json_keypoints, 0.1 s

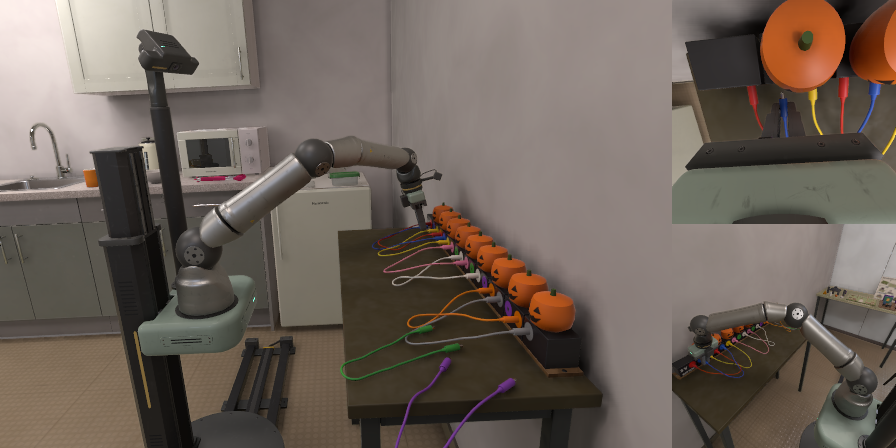R 685 277 51, 25 0 -97, 0 -100 0, 10. Base. Camera 402 -1018 418, 0 97 -26, 100 -1 -5
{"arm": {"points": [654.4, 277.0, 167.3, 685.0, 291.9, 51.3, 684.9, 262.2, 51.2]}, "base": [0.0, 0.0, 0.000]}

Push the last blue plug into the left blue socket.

{"arm": {"points": [661.2, 277.0, 165.7, 691.5, 287.3, 49.6, 691.5, 267.0, 49.6]}, "base": [0.1, 0.0, 0.000]}
